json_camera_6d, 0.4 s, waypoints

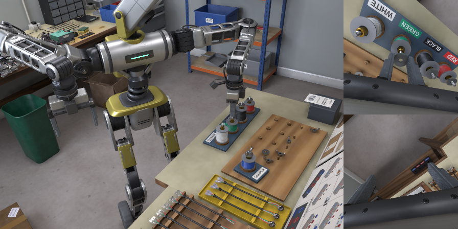R -307 40 1004, 7 82 56, 92 -28 29, 110. L 263 -13 1326, 8 82 56, 29 -56 78, 27. Base. Camera 868, -7 -82 -56
{"right": {"position": [-0.307, 0.040, 1.004], "rotation": [-0.394, -0.496, 0.774, 0.916, -0.276, 0.290], "gripper": 0.110}, "left": {"position": [0.263, -0.013, 1.326], "rotation": [-0.955, -0.100, 0.279, 0.286, -0.557, 0.779], "gripper": 0.027}, "base": [0.000, 0.000, 0.000]}

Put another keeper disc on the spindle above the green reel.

{"right": {"position": [-0.307, 0.040, 1.003], "rotation": [-0.394, -0.496, 0.774, 0.916, -0.275, 0.290], "gripper": 0.110}, "left": {"position": [0.261, -0.009, 1.330], "rotation": [-0.955, -0.104, 0.276, 0.286, -0.558, 0.779], "gripper": 0.001}, "base": [0.000, 0.000, 0.000]}
